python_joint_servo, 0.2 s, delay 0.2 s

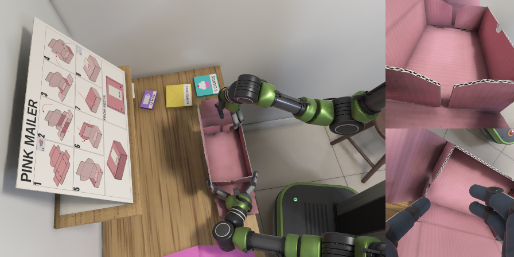R joints 3 12 102 -15 -85 -139, 572 -248 952, -2 19 -98, -73 67 15, 47, tips 0 -33 146, 12 32 147, -12 31 147. L joints -7 23 44 69 -102 -14, 544 -57 864, 24 -91 -34, -96 -27 2, 126, tips 0 92 134, 12 -92 135, -12 -91 136. Torso joints 698. Base. Camera 603 267 1966, 9 -42 -90, -99 -10 -5
right.servo_j([0.049, 0.206, 1.775, -0.269, -1.479, -2.433])
right.gripper.move(0.047)
right.move_thumb(0.000, -0.033, 0.146)
right.move_index(0.012, 0.032, 0.147)
right.move_middle(-0.012, 0.031, 0.147)
left.servo_j([-0.116, 0.396, 0.772, 1.196, -1.778, -0.239])
left.gripper.move(0.126)
left.move_thumb(0.000, 0.092, 0.134)
left.move_index(0.012, -0.092, 0.135)
left.move_middle(-0.012, -0.091, 0.136)
torso.move(0.698)
base.move(0.000, 0.000, 0.000)

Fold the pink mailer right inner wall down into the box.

right.servo_j([0.158, 0.246, 1.753, -0.204, -1.536, -2.429])
right.gripper.move(0.029)
right.move_thumb(0.000, -0.020, 0.145)
right.move_index(0.012, 0.021, 0.146)
right.move_middle(-0.012, 0.021, 0.146)
left.servo_j([-0.116, 0.396, 0.770, 1.197, -1.778, -0.241])
left.move_thumb(0.000, 0.092, 0.135)
left.move_index(0.012, -0.091, 0.136)
